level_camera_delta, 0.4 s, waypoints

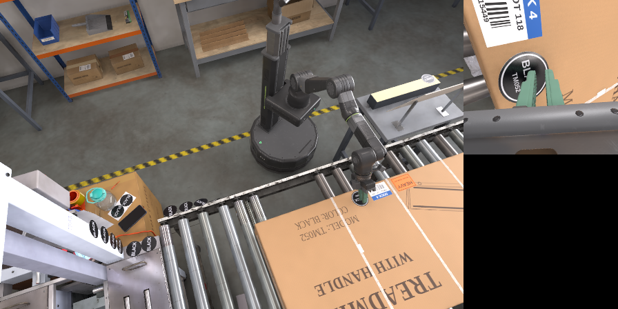R 537 1266 489, 17 84 -51, 26 -54 -80, 12. Base. Camera 2158, -5 86 51, 100 6 0

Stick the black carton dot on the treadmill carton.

R498510507500500500500 B500500500
